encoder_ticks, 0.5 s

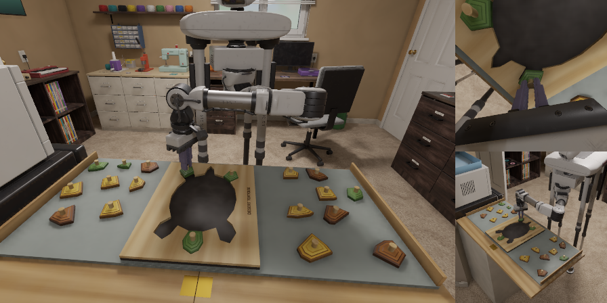R joints -28 98 81 130 78 91 24, 520 -225 61, 0 0 -100, 79 -61 0, 13. Torso joints 512. Base. Camera 1147 -193 449, -86 14 -48, 16 99 1
1735,3162,2971,3531,2936,3087,2319,13,512,0,0,2048

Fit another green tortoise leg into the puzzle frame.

1733,3159,2977,3534,2943,3084,2318,0,512,0,0,2048
